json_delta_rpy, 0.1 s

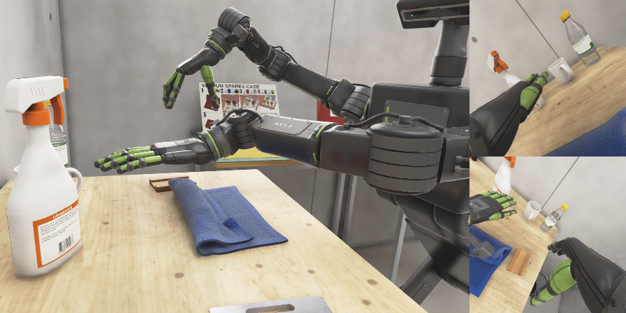R 514 -290 199, 0 0 -100, 100 -4 0, 96, tips 15 -12 123, 21 105 124, 4 106 125, -12 107 122, -28 104 102. L 653 -83 55, 46 -2 -89, -88 3 -47, 30, tips 56 -104 75, 27 -143 97, 4 -153 102, -18 -144 98, -40 -123 85. Base. Camera 739 543 296, -37 -89 -26, -93 37 5

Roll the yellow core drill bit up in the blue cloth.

{"left": {"position": {"x": -1.2, "y": 0.2, "z": -15.2}, "rotation": {"roll": 0.1, "pitch": -0.2, "yaw": -0.2}}}
